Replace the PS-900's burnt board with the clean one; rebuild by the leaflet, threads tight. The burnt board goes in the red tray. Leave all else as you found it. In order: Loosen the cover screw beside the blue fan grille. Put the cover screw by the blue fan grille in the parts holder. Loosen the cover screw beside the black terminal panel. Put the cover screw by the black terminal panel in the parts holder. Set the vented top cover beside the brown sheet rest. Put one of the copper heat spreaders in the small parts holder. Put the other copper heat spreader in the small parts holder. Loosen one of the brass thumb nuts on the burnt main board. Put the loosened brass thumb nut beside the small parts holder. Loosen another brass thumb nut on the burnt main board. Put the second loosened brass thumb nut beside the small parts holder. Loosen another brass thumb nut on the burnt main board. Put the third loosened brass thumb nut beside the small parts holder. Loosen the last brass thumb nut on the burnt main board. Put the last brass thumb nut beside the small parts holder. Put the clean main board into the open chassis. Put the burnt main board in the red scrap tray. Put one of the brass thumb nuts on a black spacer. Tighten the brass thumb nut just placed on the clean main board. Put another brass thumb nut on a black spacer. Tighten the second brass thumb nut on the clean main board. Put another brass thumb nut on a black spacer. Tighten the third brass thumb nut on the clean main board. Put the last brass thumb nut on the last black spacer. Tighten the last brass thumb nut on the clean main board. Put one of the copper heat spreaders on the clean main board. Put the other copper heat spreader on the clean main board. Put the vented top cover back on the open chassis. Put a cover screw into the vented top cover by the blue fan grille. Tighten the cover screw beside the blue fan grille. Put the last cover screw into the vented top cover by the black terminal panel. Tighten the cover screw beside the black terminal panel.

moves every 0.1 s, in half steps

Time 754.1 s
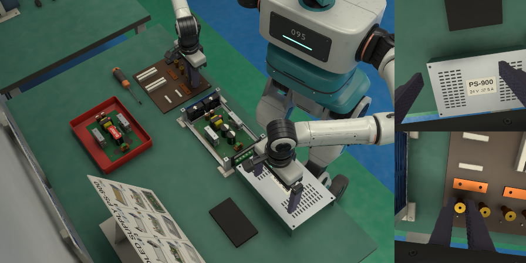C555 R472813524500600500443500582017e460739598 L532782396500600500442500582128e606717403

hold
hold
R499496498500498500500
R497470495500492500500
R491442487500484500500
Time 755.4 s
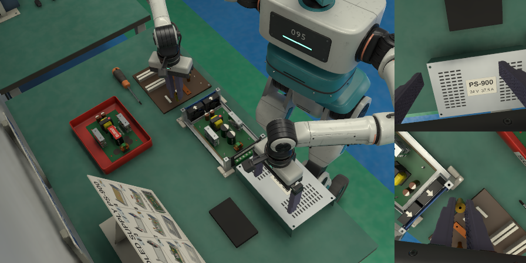C555 R462794492501600501404500527016e449729566 L532782396500600500442500582128e606717403

R596498472496450502500
R604500493498450501500
R606504505499452498500e499492462
R601510510501452497500e501490457
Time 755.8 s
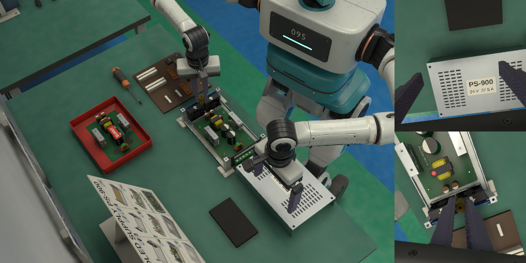C555 R481794489499600500400499494016e448728556 L532782396500600500442500582128e606717403

R586522510501456497500
R567536509501464497500
R538546505499474498500
R514544502499486498500
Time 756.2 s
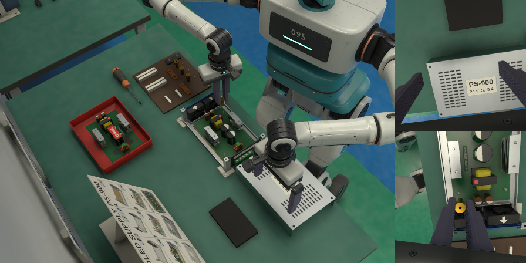C555 R498800491500600500407500464016e448730548 L532782396500600500442500582128e606717403

R503528501500494500500
hold
R500500500500500500500
hold
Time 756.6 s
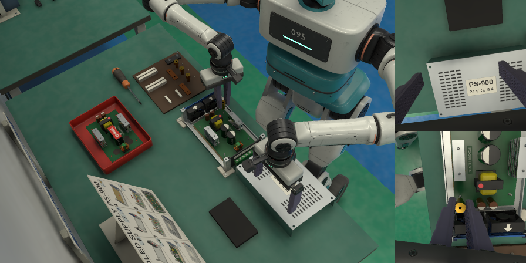C555 R499805492500600500409500460016e448732547 L532782396500600500442500582128e606717403

R499502498
R499512498
R502524499
R502528499
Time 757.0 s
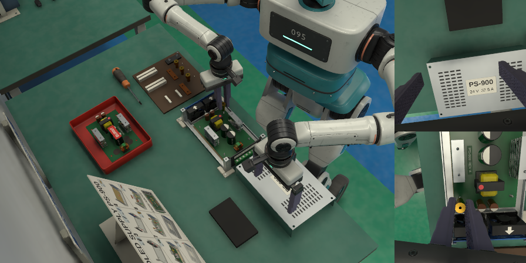C555 R499808491500600500408500460016e448733547 L532782396500600500442500582128e606717403

R500524500
R500514500
hold
hold
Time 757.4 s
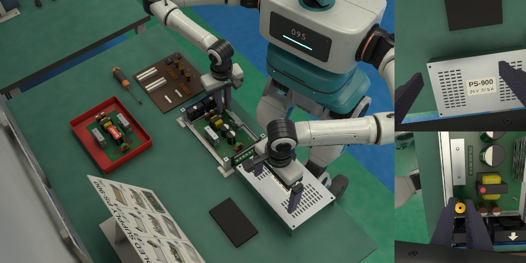C555 R499811491500600500408500460016e448735546 L532782396500600500442500582128e606717403

R500504500500548500500e501496497
R500504500500598500500
R500504500500614500500
R500504500500616500500
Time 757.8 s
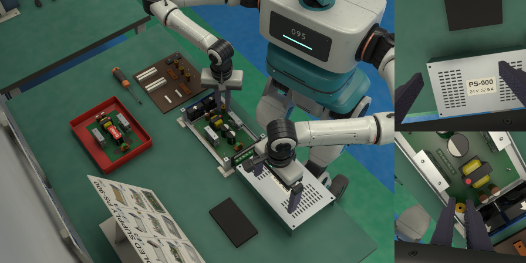C555 R499811491500600500403500526016e448735546 L532782396500600500442500582128e606717403

R500502500499616498500e500500504
R500502500499616498500
R500502500500618500500
R500502500500618500500
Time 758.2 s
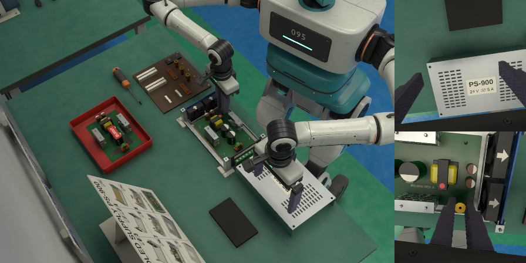C555 R498811491500600500458500591016e448735546 L532782396500600500442500582128e606717403

R500502500500616500500e501500497
R500502500500616500500
R500502500499616498500
R500502500499616498500e500500504
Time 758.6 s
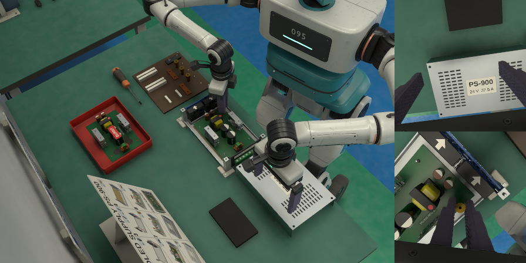C555 R498811491500600500532500595016e448736547 L532782396500600500443500582128e606717403

R499502498500616500500
R499502498500616500500
R499502498500616500500
R499502498500616500500e500500500
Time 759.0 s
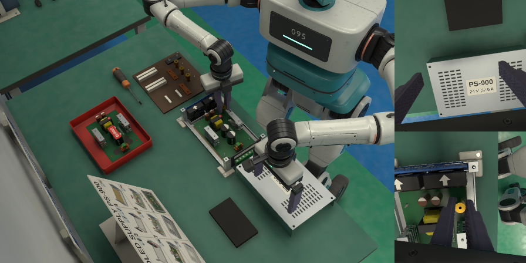C555 R499811491500600500593500536016e448736547 L532782396500600500442500582128e606717403

R499502498500616500500
R499500498500616500500
R499500498500616500500
R499500498500616500500
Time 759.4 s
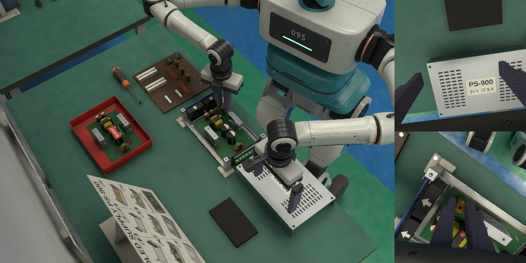C555 R499811491500600500588500452016e448737547 L532781396500600500442500582128e606717403

R499500498500616500500e500498500
R499500498500616500500
R500500500500616500500
R498500501500616500500
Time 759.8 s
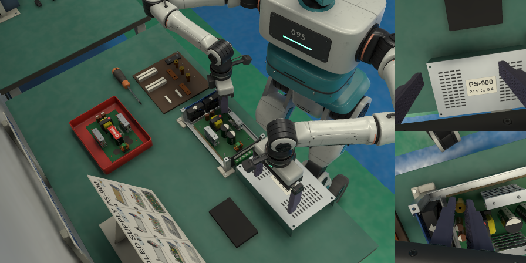C555 R499811491500600500509500400016e448737547 L532782396500600500442500582128e606717403

R500500500500616500500e500500500
R500500500500600500510
R500500500500516500508
R498500501500428500500
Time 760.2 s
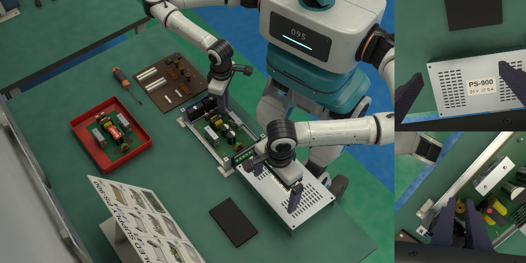C555 R499811491500600500473500404018e448738547 L532782396500600500442500582128e606717403

R498500501500388500500e502496499
R500500500500382500500
R502500499498382501500e500492500
R500500500498380501500
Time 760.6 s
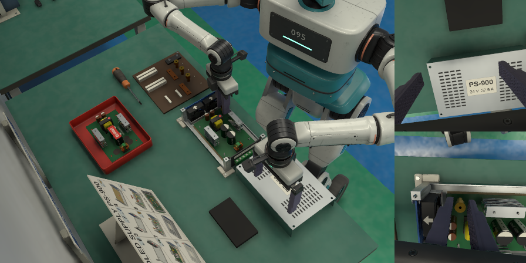C555 R499811491500600500548500412024e448737547 L532781396500600500442500582128e606717403

R500500500500380500500
R500500500500382500500
R500500500500382500500e500492500
R500500500500380500500
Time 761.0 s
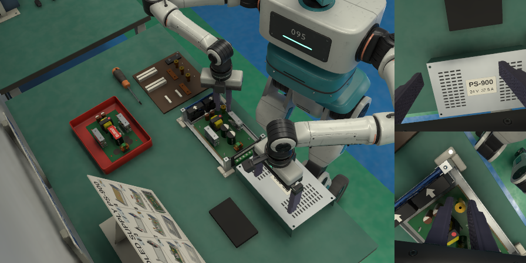C555 R499811491500600500598500482024e448736547 L532782396500600500442500582128e606717403

R500500500500380500500
R500500500500380500500
R500500500500382500500
R500500500500382500500e500494500
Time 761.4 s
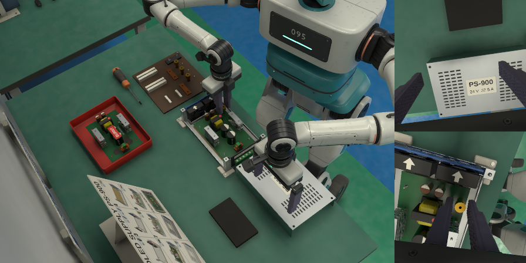C555 R499811491500600500575500566024e448736546 L532782396500600500442500582128e606717403

R500500500500380500500
R500500500500380500500
R500500500500382500500e501496497
R500500500500382500500
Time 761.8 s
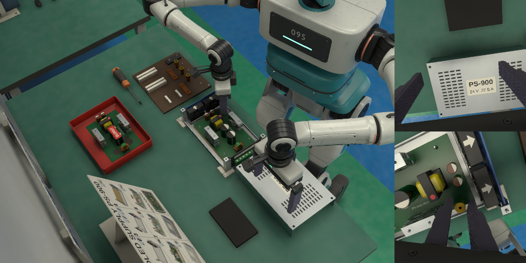C555 R499811491500600500495500600024e448735546 L532781396500600500442500582128e606717403

R500500500500380500500
R500500500500380500500
R500500500500382500500e500494500
R500500500500382500500
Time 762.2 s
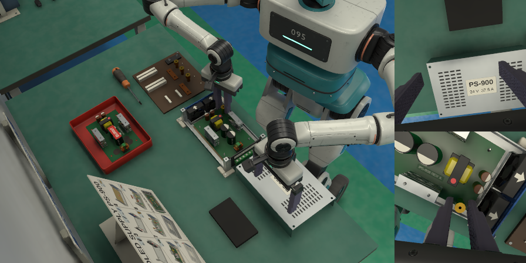C555 R498811491500600500413500549024e448735546 L532782396500600500442500582128e606717403

R500500500500380500500
R500500500500380500500e501496497
R500500500500382500500
R500500500498390501476
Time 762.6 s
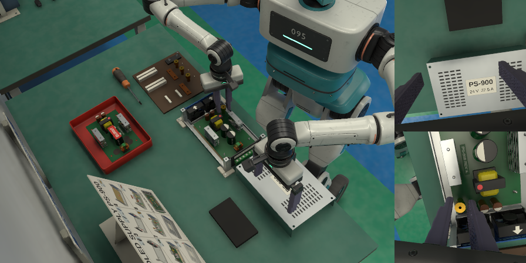C555 R499811491500600500404500472024e448734546 L532781396500600500443500582128e606716403

R500500500498430501500
R500500500500474500500
hold
hold
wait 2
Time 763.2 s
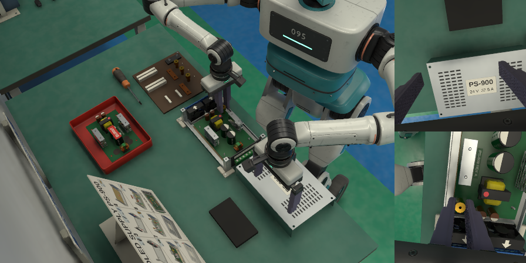C555 R499811491500600500417500444016e448735547 L532782396500600500442500582128e606717403

R500500500500550500500
R500500500500600500500e500496500
R500500500500618500500
R500500500500618500500
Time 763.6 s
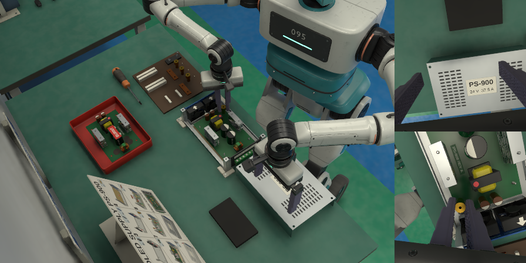C555 R499811491500600499400500500016e448734547 L532782396500600500442500582128e606717403

R500500500500618500500
R500500500500620500500e501498497
R500500500500620500500
R500500500500618500500
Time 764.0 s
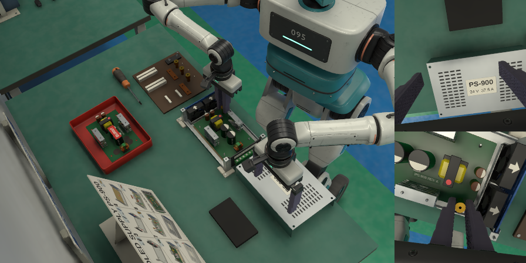C555 R499811491500600500437500578016e448735546 L532782396500600500442500582128e606717403

R500500500499618498500e501500502
R500500500499620498500
R500500500499620498500
R500500500499620498500
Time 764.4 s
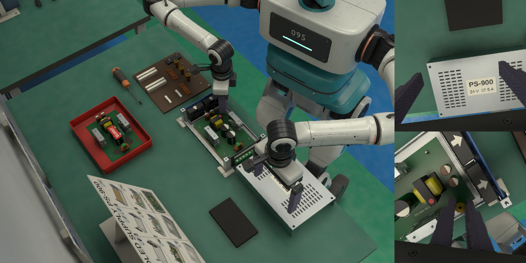C555 R499811491500600500511500599016e448736546 L532782396500600500442500582128e606717403

R500500500500620500500e501498497
R500500500500620500500
R500500500500618500500
R500500500500618500500
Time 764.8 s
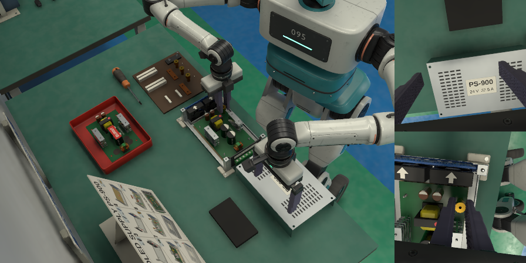C555 R499811491500600500585500553016e448736546 L532782396500600500443500582128e606717403

R500500500500620500500e500500500
R500500500500620500500
R500500500500618500500
R500500500500618500500e500502500
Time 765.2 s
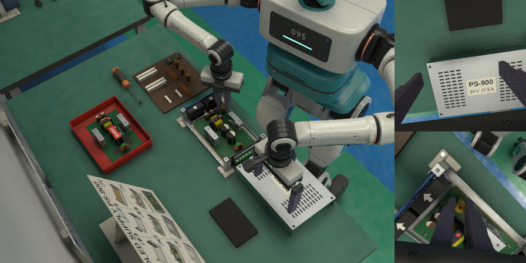C555 R499811491500600500590500457016e448737546 L532782396500600500442500582128e606717403

R500498500500620500500
R500498500500620500500
R500498500500620500500e499500503
R500498500500620500500
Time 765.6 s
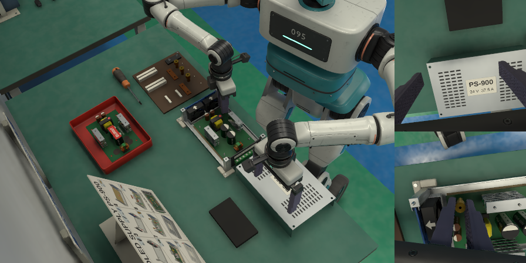C555 R499811491500600500522500402016e448737546 L532782396500600500442500582128e606717403

R500498500500618500500
R500498500500602500510e500498500
R500498500500520500508
R500498500500430500500
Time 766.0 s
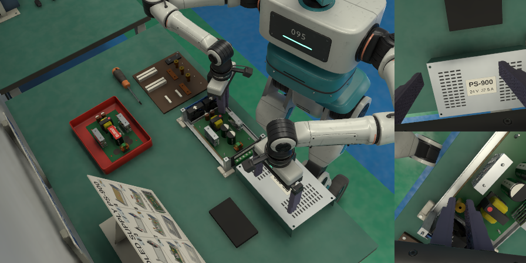C555 R499811491500600500464500407016e448737546 L532781396500600500442500582128e606717403

R500498500500388500500
R500500500500382500500e500496500
R500502500500382500500
R500500500500380500500
